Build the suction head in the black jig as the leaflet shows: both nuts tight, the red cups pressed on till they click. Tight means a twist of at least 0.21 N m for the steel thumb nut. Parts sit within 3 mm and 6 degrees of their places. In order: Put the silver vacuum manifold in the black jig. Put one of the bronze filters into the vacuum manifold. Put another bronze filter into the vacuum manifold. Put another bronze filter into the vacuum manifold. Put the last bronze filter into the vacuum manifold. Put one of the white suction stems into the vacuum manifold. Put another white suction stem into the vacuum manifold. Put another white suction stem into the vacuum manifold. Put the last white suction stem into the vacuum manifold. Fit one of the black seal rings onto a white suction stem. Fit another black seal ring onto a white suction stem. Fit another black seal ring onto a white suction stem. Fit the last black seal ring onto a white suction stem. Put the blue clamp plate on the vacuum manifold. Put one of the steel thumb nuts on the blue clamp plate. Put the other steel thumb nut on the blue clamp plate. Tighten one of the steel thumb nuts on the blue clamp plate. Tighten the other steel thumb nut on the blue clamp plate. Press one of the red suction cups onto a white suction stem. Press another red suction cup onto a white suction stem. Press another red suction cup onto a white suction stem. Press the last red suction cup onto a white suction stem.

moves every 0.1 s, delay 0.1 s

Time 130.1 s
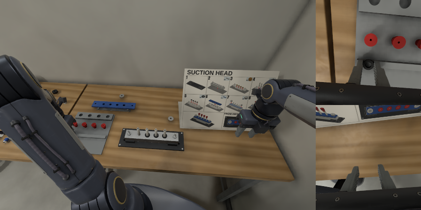C548 R582628324500600500600500494040e579540251 L391658343500600500600500493023e428545300

L506475499
L518469498
L532470497
L544472497
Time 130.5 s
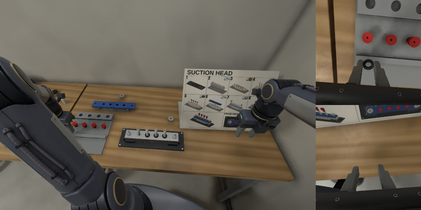C548 R582628324500600500600500493040e579540251 L394650343500600500600500493023e430542293

L549475497
L551478497
L552480496
L552481496
